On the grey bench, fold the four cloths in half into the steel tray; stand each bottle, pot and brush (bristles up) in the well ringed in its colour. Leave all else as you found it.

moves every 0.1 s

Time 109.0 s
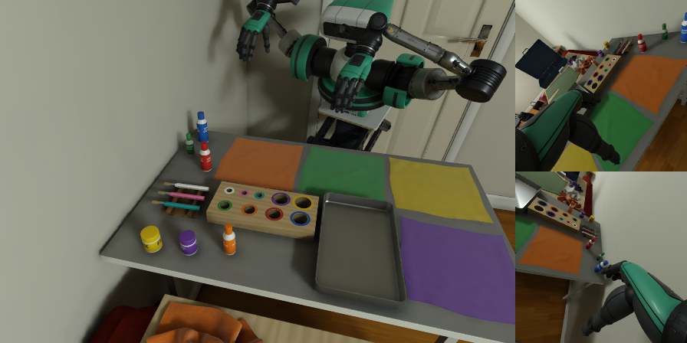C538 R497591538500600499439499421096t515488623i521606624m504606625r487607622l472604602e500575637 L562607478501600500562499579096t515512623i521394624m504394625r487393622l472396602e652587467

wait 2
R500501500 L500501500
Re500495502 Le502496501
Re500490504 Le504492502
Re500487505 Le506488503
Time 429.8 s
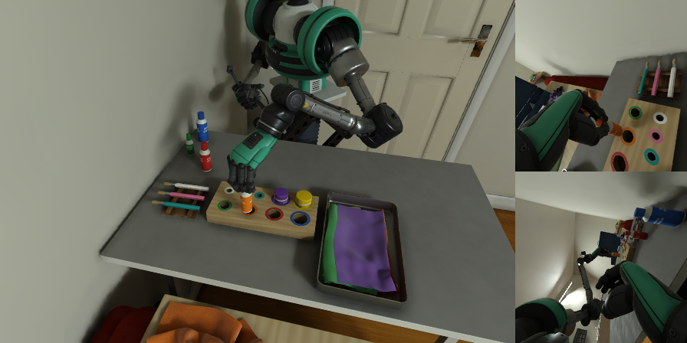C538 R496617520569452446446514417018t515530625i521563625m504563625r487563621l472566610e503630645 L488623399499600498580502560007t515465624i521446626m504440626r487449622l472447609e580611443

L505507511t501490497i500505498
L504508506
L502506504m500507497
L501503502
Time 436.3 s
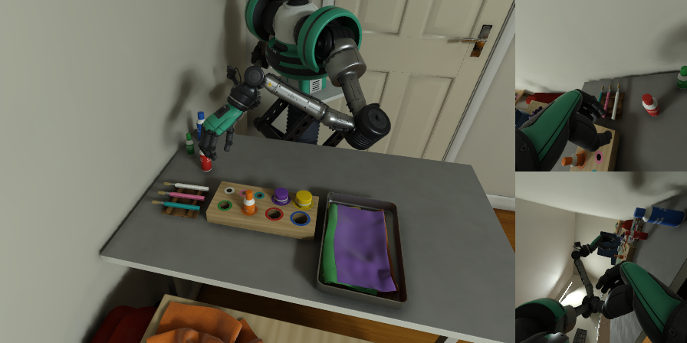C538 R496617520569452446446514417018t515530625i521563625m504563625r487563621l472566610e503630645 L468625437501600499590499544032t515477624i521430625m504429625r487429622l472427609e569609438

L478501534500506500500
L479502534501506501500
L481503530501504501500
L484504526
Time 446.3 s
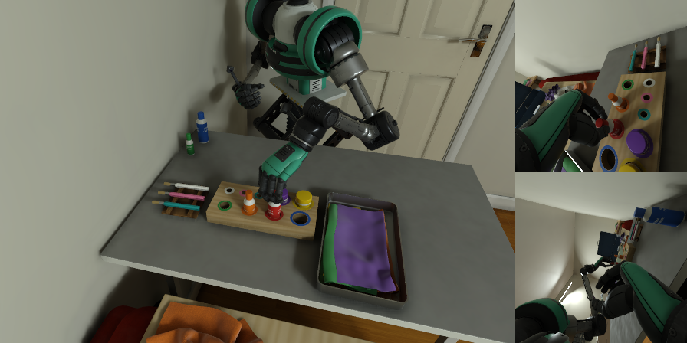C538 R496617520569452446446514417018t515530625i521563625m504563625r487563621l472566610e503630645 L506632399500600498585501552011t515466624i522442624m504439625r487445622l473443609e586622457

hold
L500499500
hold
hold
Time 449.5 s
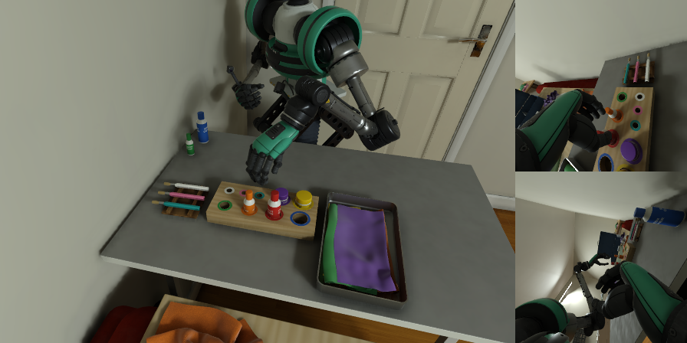C538 R496617520569452446446514417018t515530625i521563625m504563625r487563621l472566610e503630645 L501622407500600499587501549034t515478624i521429625m504429625r487428622l473427609e584619452

L475498536501506500500
L474499536501506500500
L474499536501506500500
L474500536500506500500
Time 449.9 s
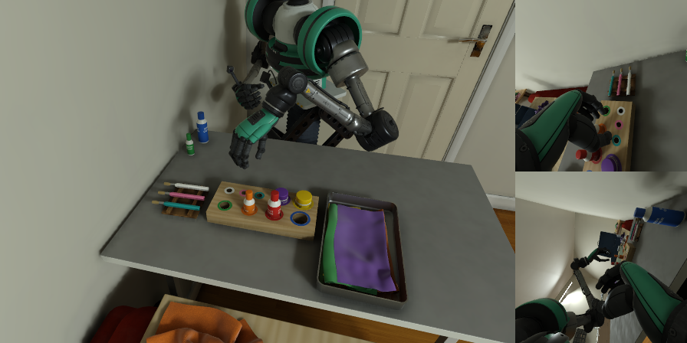C538 R496617520569452446446514417018t515530625i521563625m504563625r487563621l472566610e503630645 L489621423501600500591500541034t515478624i521429625m504429625r487428622l473427609e581617449

L475500536500506500500
L475500535500505501500
L475500535500505501500
L474500536501506501500
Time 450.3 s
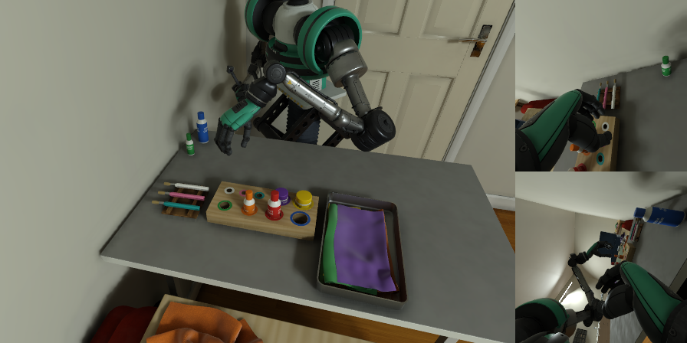C538 R496617520569452446446514417018t515530625i521563625m504563625r487563621l472566610e503630645 L479621438501600499594500534034t515478624i521429625m504429625r487428622l473427609e576614444

L475500536501506500500
L475500536501506500500
L476500537500506501500
L478499538501507501500
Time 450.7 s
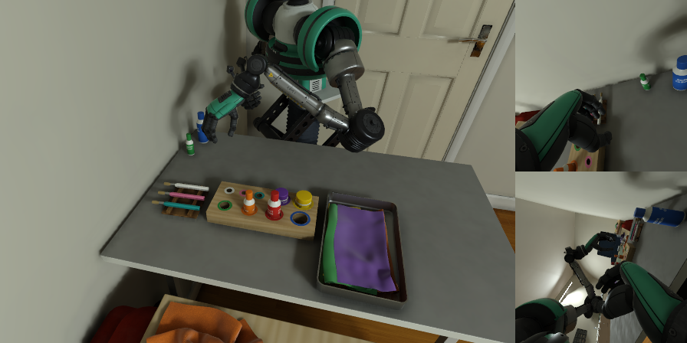C538 R496617520569452446446514417018t515530625i521563625m504563625r487563621l472566610e503630645 L469621453501600499597499526034t515478624i521429625m504429625r487428622l473427609e565613440

L479499539502507501500
L480500539502507501500
L481501540501507501500
L482500540501507501500
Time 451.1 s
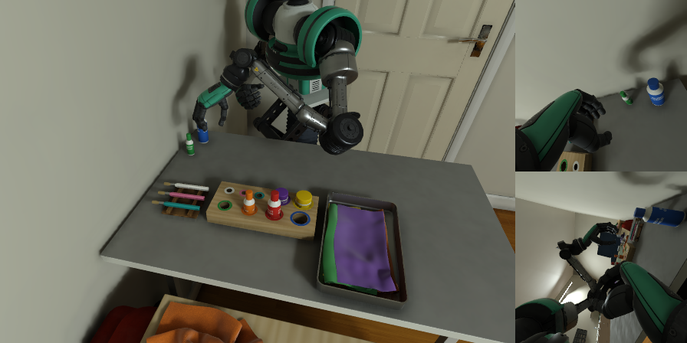C538 R496617520569452446446514417018t515530625i521563625m504563625r487563621l472566610e503630645 L461621469500600501599500516034t515478624i521429625m504429625r487428622l473427609e552616441

L482500540502507500500
L482500540502507500500
L482501539501507500500
L484502536501505501500
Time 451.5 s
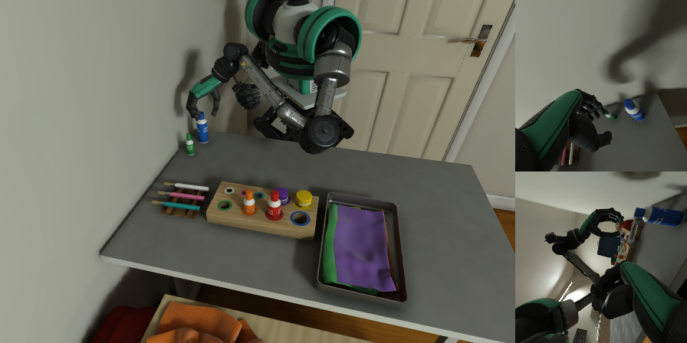C538 R496617520569452446446514417018t515530625i521563625m504563625r487563621l472566610e503630645 L454622486501600502600499506034t515478624i521429625m504429625r487428622l473427609e538620446

L487504532501504501500
L490505526
L492505521
L494504516
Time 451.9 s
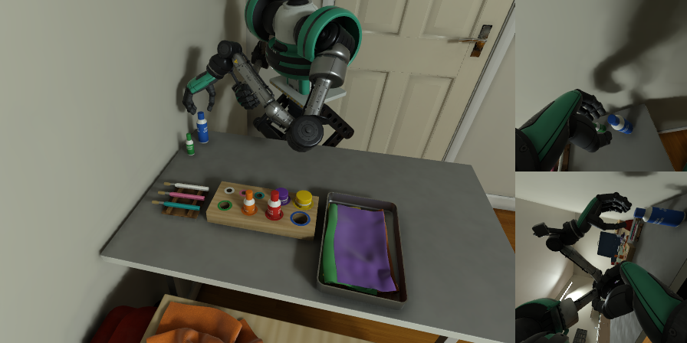C538 R496617520569452446446514417018t515530625i521563625m504563625r487563621l472566610e503630645 L450623497500600503600500502034t515478624i521429625m504429625r487428622l473427609e530622451

L496503511
L498501506
hold
hold
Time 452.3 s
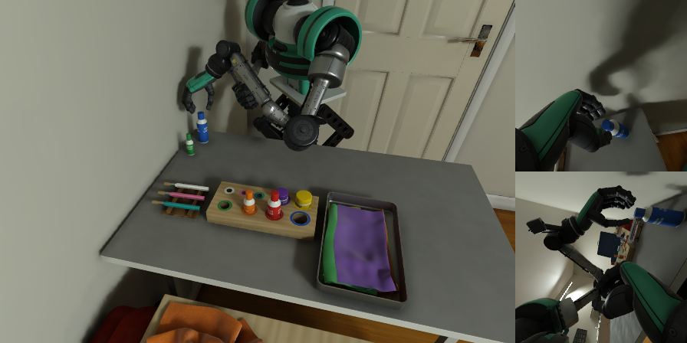C538 R496617520569452446446514417018t515530625i521563625m504563625r487563621l472566610e503630645 L449624500500600503600500503034t515478624i521429625m504429625r487428622l473427609e528622453

L500500500
Lt500498501i500501501m500501500r500501500l500501500
L500502500t500496500i499501500
L500504500t500499500m500501500
L499505499i500501500
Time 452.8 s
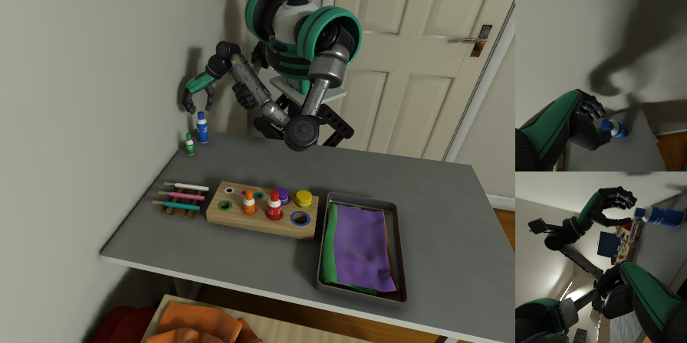C538 R496617520569452446446514417018t515530625i521563625m504563625r487563621l472566610e503630645 L449625500500600503600500503031t515476624i521430625m504429625r487429622l473427609e528623453

L499506499t500501500
L500506499
L500506500
L500506500
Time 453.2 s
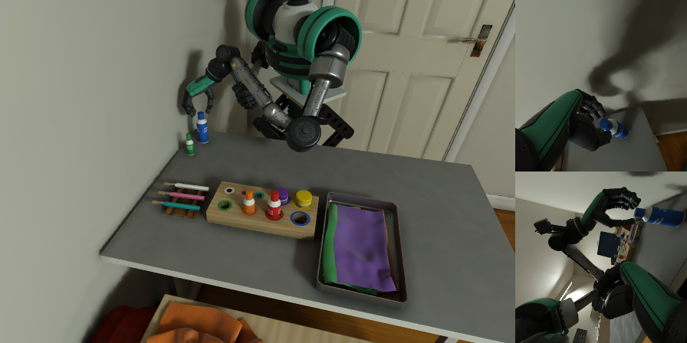C538 R496617520569452446446514417018t515530625i521563625m504563625r487563621l472566610e503630645 L448628500500600503600500503031t515476624i521430626m504430625r487429622l473428609e530623453

L500506500
L500506500
L500505500
L500505500
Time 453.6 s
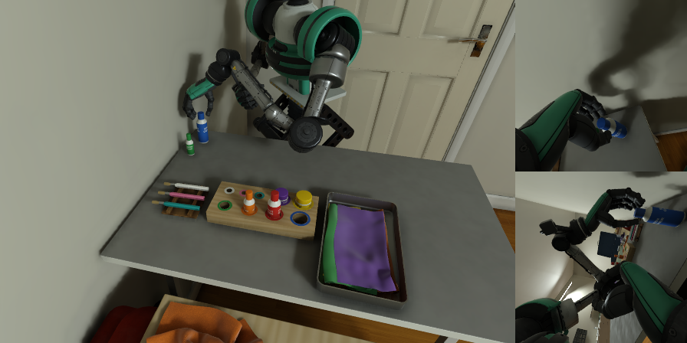C538 R496617520569452446446514417018t515530625i521563625m504563625r487563621l472566610e503630645 L448630500500600503600500503031t515476624i521430626m504430625r487429622l473428609e531624453

hold
L500502500
hold
hold
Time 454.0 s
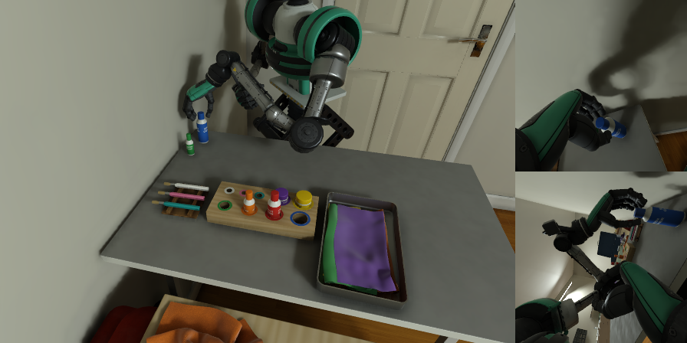C538 R496617520569452446446514417018t515530625i521563625m504563625r487563621l472566610e503630645 L448631500500600503600500503031t515476624i521430626m504430625r487429622l473428609e532624453

Lt500499500i500502500m500502500r500503500l500501500
Lt500493500i500508500m500508500r500508500l500507500
Lt500488500i500512500m500512500r500512500l500512500
Lt500489500i500506500m500506500r500506500
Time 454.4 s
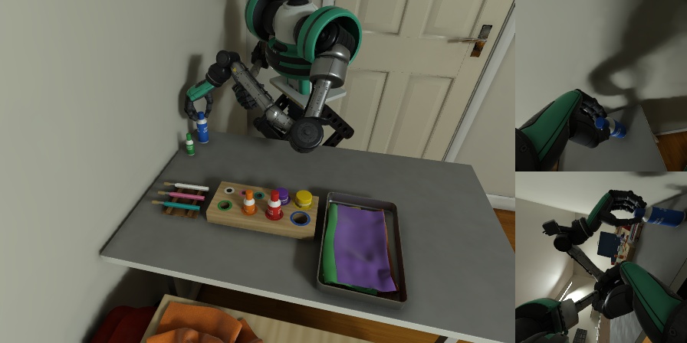C538 R496617520569452446446514417018t515530625i521563625m504563625r487563621l472566610e503630645 L448631500500600503600500503018t515471624i521437626m504437626r487437622l472434609e532624453

Lt500499500i500505500m500506500r500506499
Lt501495497i499504498m501502498r500505499l500504500
Lt501487496i499508497m501504498
Lt502479492i499510496m501504497r500502500
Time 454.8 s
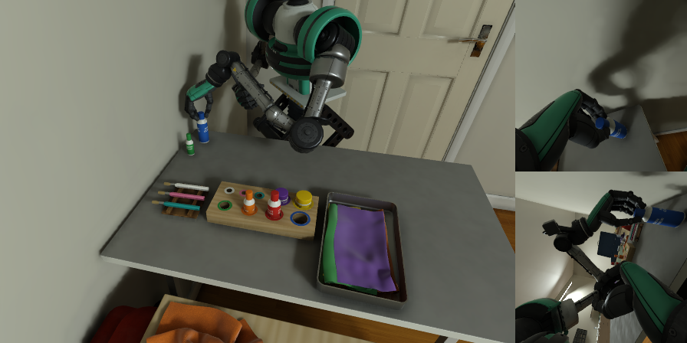C538 R496617520569452446446514417018t515530625i521563625m504563625r487563621l472566610e503630645 L448631500500600503600500503015t515469624i521440625m504439625r487444621l472442609e532624453

Lt502482494i500509497
Lt501488496i500507497m500504498
Lt501490497
hold
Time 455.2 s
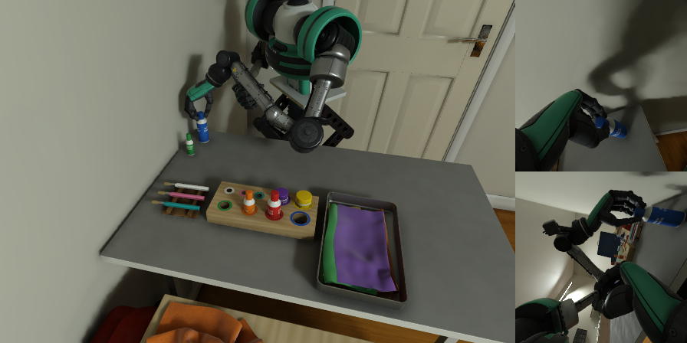C538 R496617520569452446446514417018t515530625i521563625m504563625r487563621l472566610e503630645 L448631500500600503600500503015t515468624i522439625m504438625r487444621l472442609e532624453

Lt501489497i499508498
hold
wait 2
L501495500
L502490499
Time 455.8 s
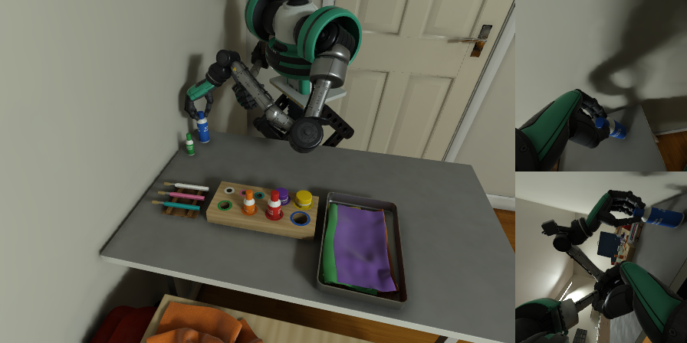C538 R496617520569452446446514417018t515530625i521563625m504563625r487563621l472566610e503630645 L448630500500600503600500503015t515468624i521439625m504438625r487444621l472442609e532624453

L502484499
L502480497
L504477493t501487496
L508476488t501485495i499509497m500505498
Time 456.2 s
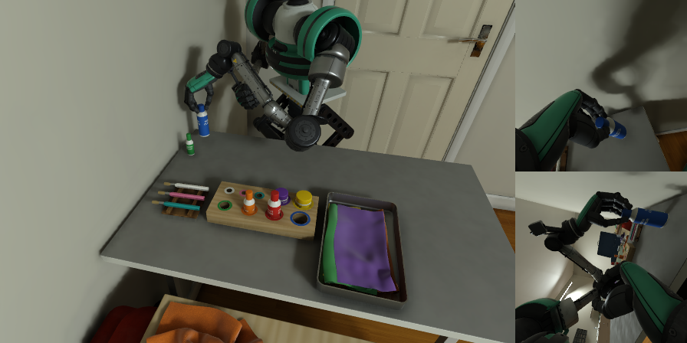C538 R496617520569452446446514417018t515530625i521563625m504563625r487563621l472566610e503630645 L450622498500600503600500503015t515468624i521439626m504438625r487444621l472442609e529622452

L513476480t501484495i499510497m500506498
L517478473t501483494i499511496
L520481467t502482494i500512496m501507497r500501500l500501500
L520484466500499499500
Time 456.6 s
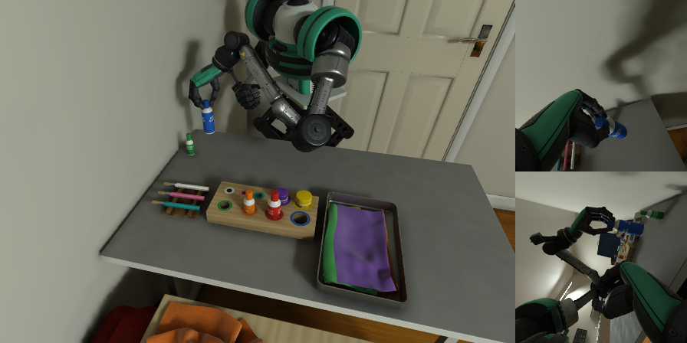C538 R496617520569452446446514417018t515530625i521563625m504563625r487563621l472566610e503630645 L457614486500600503600500503014t515468624i521439625m504438625r487444621l472443609e534619447

L519488464500496499500
L518493463500494500500
L518496462500493500500
L519498462500492500500
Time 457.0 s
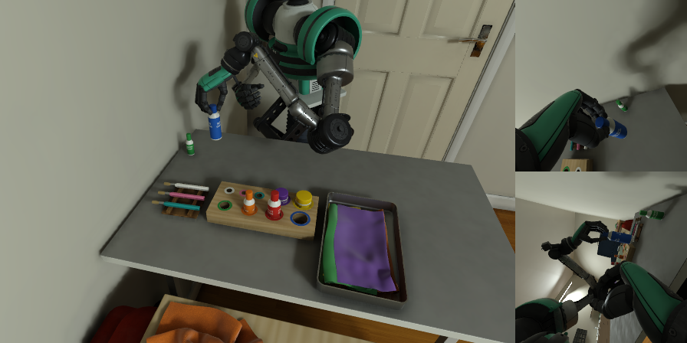C538 R496617520569452446446514417018t515530625i521563625m504563625r487563621l472566610e503630645 L464611471499600504599500511014t515468624i522440625m504438625r487445621l472443609e546616442

L519499461500492499500
L518500461500492499500
L518500461500492499500
L519499462499492500500
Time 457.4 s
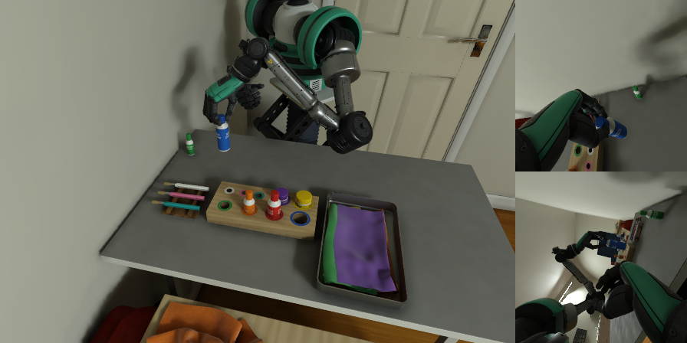C538 R496617520569452446446514417018t515530625i521563625m504563625r487563621l472566610e503630645 L471611455499600504597500522014t515468624i522440625m504438625r487445621l472443609e559614440

L521499463499493500500e524502505
L523499465499493500500
L527500468500493499500
L530499470499493499500
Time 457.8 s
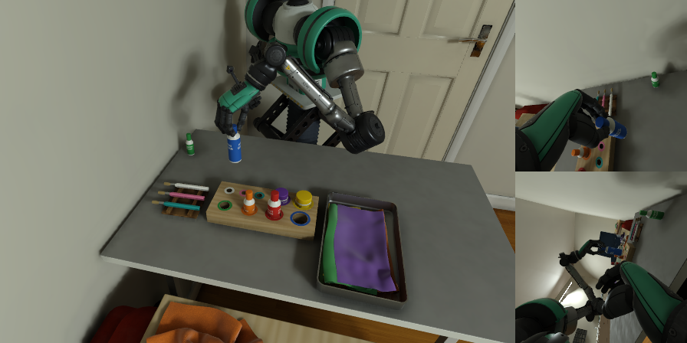C538 R496617520569452446446514417018t515530625i521563625m504563625r487563621l472566610e503630645 L481611441499600504595500532014t515468624i522440625m504438625r487445621l472443609e569616443

L532499472499493499500
L533499473499494499500
L533500473499494499500
L532500473500494499500
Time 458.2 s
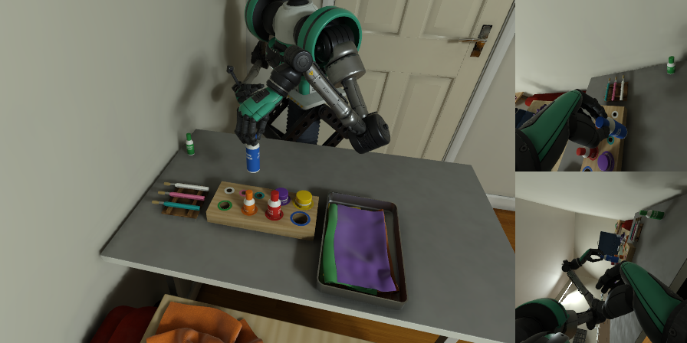C538 R496617520569452446446514417018t515530625i521563625m504563625r487563621l472566610e503630645 L494611429498600502591500540014t515468624i522440625m504438625r487445621l472443609e576620449

L532500472500493499500e519501511
L532499472499493500500e520498509
L533499472499494500500e516500509
L532500472500494499500
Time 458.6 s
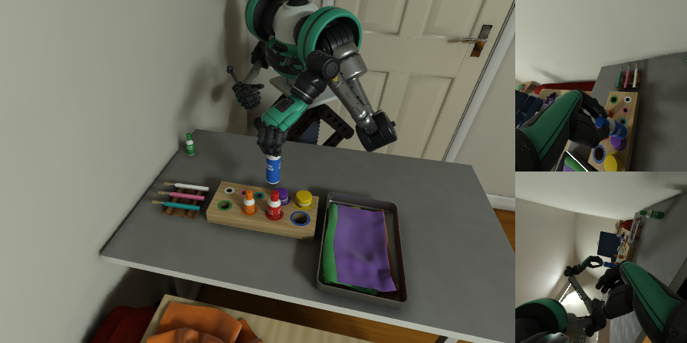C538 R496617520569452446446514417018t515530625i521563625m504563625r487563621l472566610e503630645 L507611417498600502587501549014t515468624i522440625m504438625r487445621l472443609e583621453

L530499471499495499500
L527500469499496499500
L525500467
L523501466
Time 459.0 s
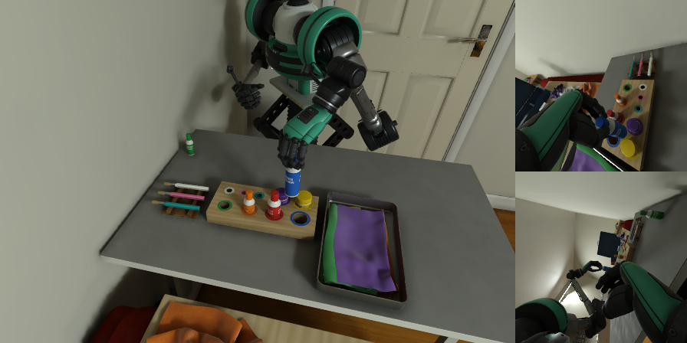C538 R496617520569452446446514417018t515530625i521563625m504563625r487563621l472566610e503630645 L517611406499600502585500553014t515468624i522440625m504438625r487445621l472443609e585621455

L518506470
L512512477
L507516486
L504517492
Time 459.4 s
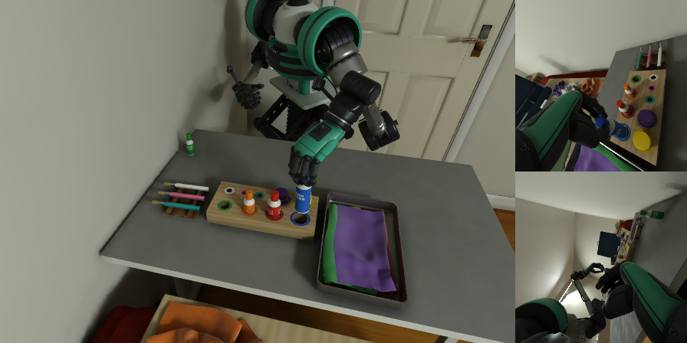C538 R496617520569452446446514417018t515530625i521563625m504563625r487563621l472566610e503630645 L523616395499600501585500553014t515468624i522440625m504438625r487445621l472443609e585621455

L502515496
L500511498
L500506499
hold
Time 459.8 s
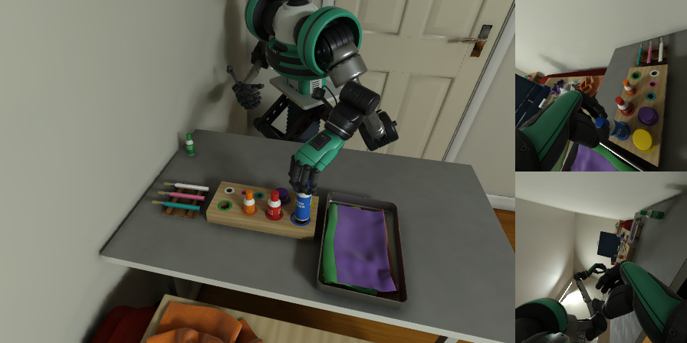C538 R496617520569452446446514417018t515530625i521563625m504563625r487563621l472566610e503630645 L523620394499600501585500553014t515468624i522440625m504438625r487445621l472443609e586622457

hold
L500499500
hold
L499500500499500501500
L498501500
L498501500
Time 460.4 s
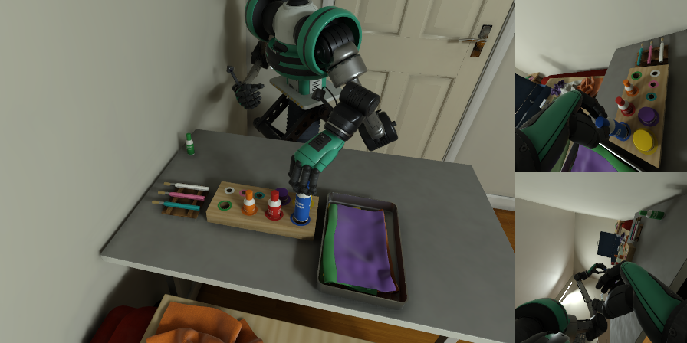C538 R496617520569452446446514417018t515530625i521563625m504563625r487563621l472566610e503630645 L523621394498600500585502553014t515468624i522440625m504438625r487445621l472443609e586623458

L499501500
L500503500
L500504501
L500505501
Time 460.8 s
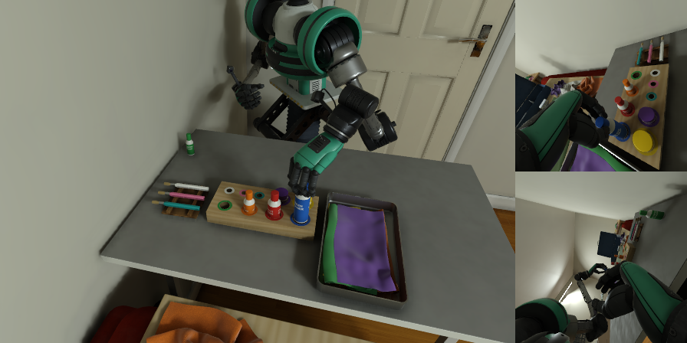C538 R496617520569452446446514417018t515530625i521563625m504563625r487563621l472566610e503630645 L522622394498600500585502553014t515468624i522440625m504438625r487445621l472443609e586623458

L500505501
L500505500
L500505500
L500505500
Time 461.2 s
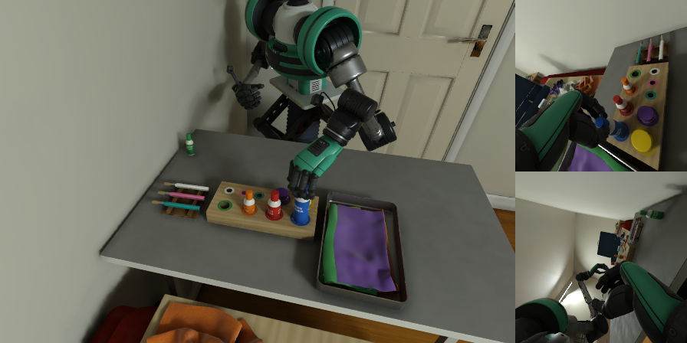C538 R496617520569452446446514417018t515530625i521563625m504563625r487563621l472566610e503630645 L522624394498600500585502553014t515468624i522440625m504438625r487445621l472443609e586624459

L500505500
L500505500t503482494
L500506501
L500506501
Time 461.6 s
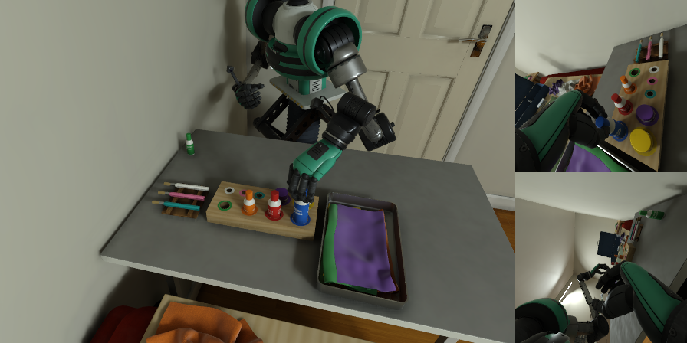C538 R496617520569452446446514417018t515530625i521563625m504563625r487563621l472566610e503630645 L522627394498600500585502553014t516468624i522440625m504438625r487445621l472443609e586625461

L500505500
L500505500
L500505500
hold
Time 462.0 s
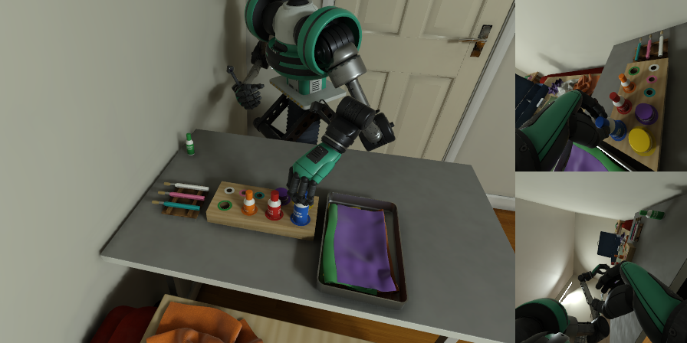C538 R496617520569452446446514417018t515530625i521563625m504563625r487563621l472566610e503630645 L522628394498600500585502553014t516468624i522440625m504439625r487445621l472443609e586626462

L500499500
hold
hold
hold
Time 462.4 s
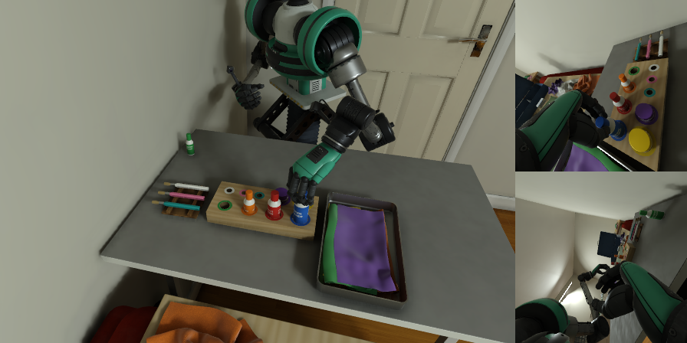C538 R496617520569452446446514417018t515530625i521563625m504563625r487563621l472566610e503630645 L522628394498600500585502553014t516468624i522440625m504439625r487445621l472443609e586626461

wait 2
L500500500t501491498i499506498m500503499
Lt500499500i500501500m500501500
Lt500501500i500499500m500499500r500499500l500499500
Lt500501500i500498500m500498500r500498500l500498500
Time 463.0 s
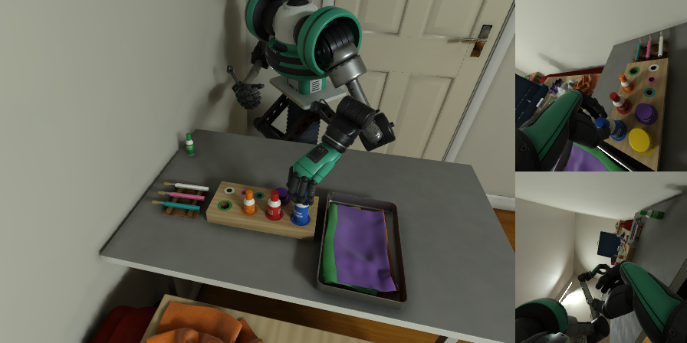C538 R496617520569452446446514417018t515530625i521563625m504563625r487563621l472566610e503630645 L522628394498600500585502553017t516470624i522438626m504438625r487444621l472443609e586626462

Lt500501500i500498500m500497500r500497500l500497500
Lt500502500i500497500m500497500r500496500l500496500
Lt500508500i500491500m500492500r500491500l499489500
Lm500494500r500490500l499488500
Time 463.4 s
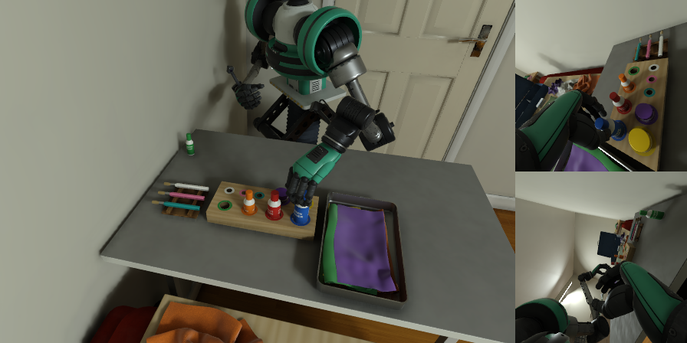C538 R496617520569452446446514417018t515530625i521563625m504563625r487563621l472566610e503630645 L522628394498600500585502553028t516475624i522432626m504431625r487437621l472434609e586626462

Lt500505500i499495500r500490500l500491500
Lr500493500l501494500
Lm500499500
hold
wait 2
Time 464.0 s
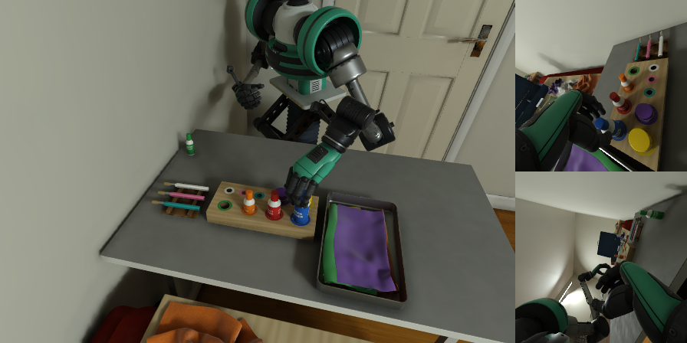C538 R496617520569452446446514417018t515530625i521563625m504563625r487563621l472566610e503630645 L522628394498600500585502553034t515478624i521429626m504428625r487428621l473426609e586626462

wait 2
L500495500
L500490500
L500484501
L498482502
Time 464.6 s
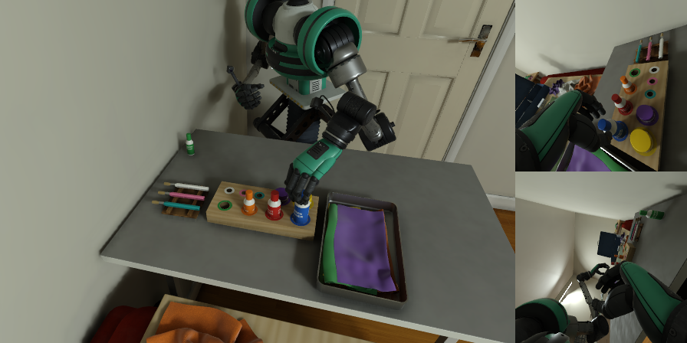C538 R496617520569452446446514417018t515530625i521563625m504563625r487563621l472566610e503630645 L522625395498600500585502553034t515478624i521429626m504428625r487428621l473426609e586625460

L494482508499501500500
L488485515499502499500
L481491524500503499500
L474495530500504499500
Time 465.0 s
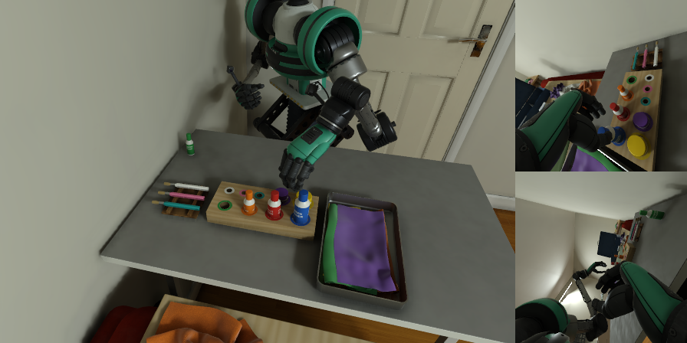C538 R496617520569452446446514417018t515530625i521563625m504563625r487563621l472566610e503630645 L519619399499600499586502551034t515478624i521429626m504428625r487428621l473426609e585623458

L470499533500504499500
L469502532500504500500
L468503530501504501500
L468504530501504502500
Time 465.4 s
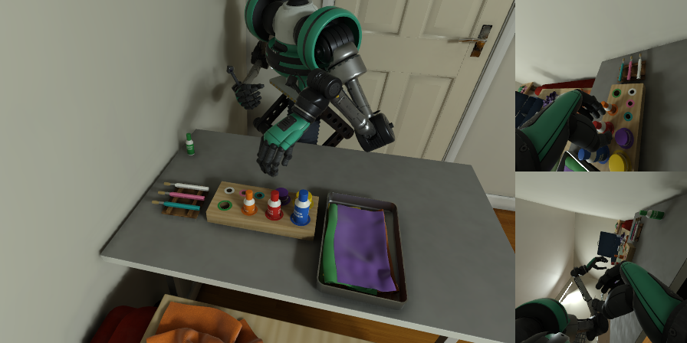C538 R496617520569452446446514417018t515530625i521563625m504563625r487563621l472566610e503630645 L506619413499600499589501546034t515478624i521429626m504428625r487428621l473426609e583624457

L467504530501503502500
L467505530500503503500
L467505530500503502500
L467505529500504502500
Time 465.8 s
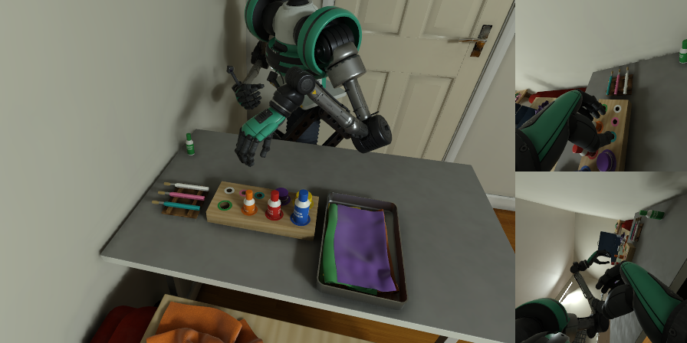C538 R496617520569452446446514417018t515530625i521563625m504563625r487563621l472566610e503630645 L494621424497600500591503542034t515478624i521429626m504428625r487428621l473426609e580624455

L467505529501504502500
L467505530501504503500
L468505530501503503500
L468504530500503503500
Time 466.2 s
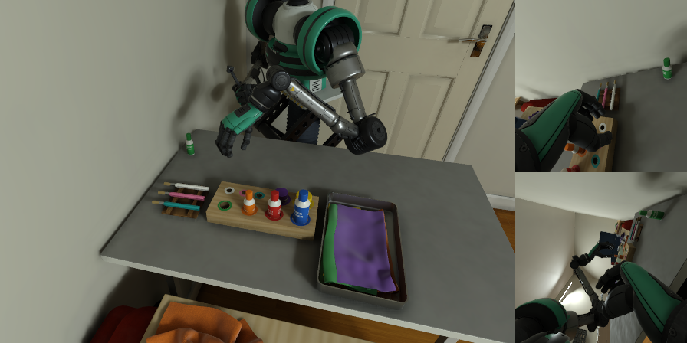C538 R496617520569452446446514417018t515530625i521563625m504563625r487563621l472566610e503630645 L480623437495600501593504537034t515478624i521429626m504428625r487428621l473426609e574623452

L469504531500503502500
L469505533500502502500
L470505533501502503500
L470505533501502503500
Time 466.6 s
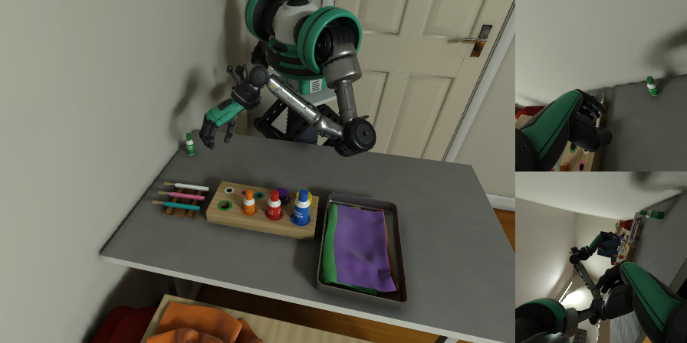C538 R496617520569452446446514417018t515530625i521563625m504563625r487563621l472566609e503630645 L466626452492600501594507534034t515478624i521429626m504428625r487428621l473426609e565624449

L471505533500502503500
L471505534500502503500
L471505534501502503500
L471505533501502502500
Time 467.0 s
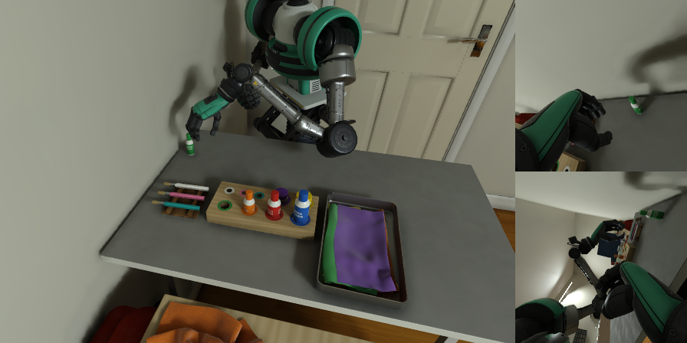C538 R496617520569452446446514417018t515530625i521563625m504563625r487563621l472566609e503630645 L454628465489599502595510531034t515478624i521429626m504428625r487428621l473426609e552627451

L474506529500502502500
L477507525500502502500
L481508520
L485508515
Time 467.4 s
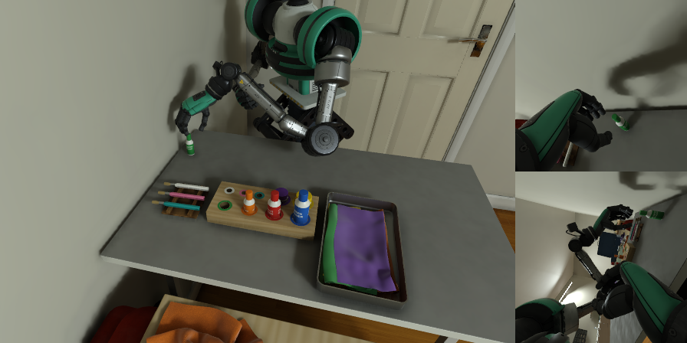C538 R496617520569452446446514417018t515530625i521563625m504563625r487563621l472566610e503630645 L444631476487599503595512529034t515478624i521429626m504428625r487428621l473426609e542630456

L489508510
L492506508
L495503504
hold
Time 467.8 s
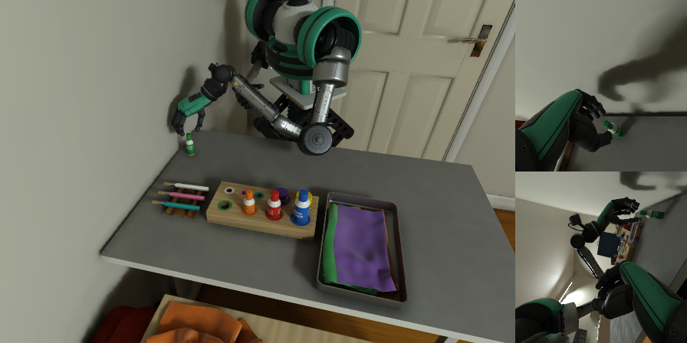C538 R496617520569452446446514417018t515530625i521563625m504563625r487563621l472566610e503630645 L441633480487599503595512529034t515478624i521429626m504428625r487428621l473426609e540631458

hold
L501500500
hold
hold
L500501500t500495500i500505500m500505500r500505500l500504500
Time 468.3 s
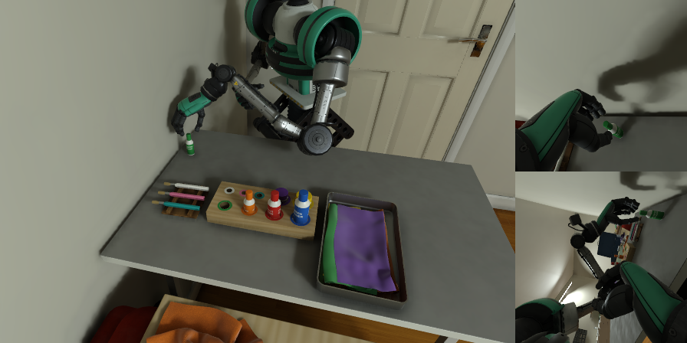C538 R496617520569452446446514417018t515530625i521563625m504563625r487563621l472566610e503630645 L441633480486599503595512529034t515478624i521429626m504428625r487428621l473426609e540631458

L499503500
L498504500t500499500i500502500m500501500l500504500
L499505500t500494499i500504499m500501499
L499506500t499499500i500501500m500501500
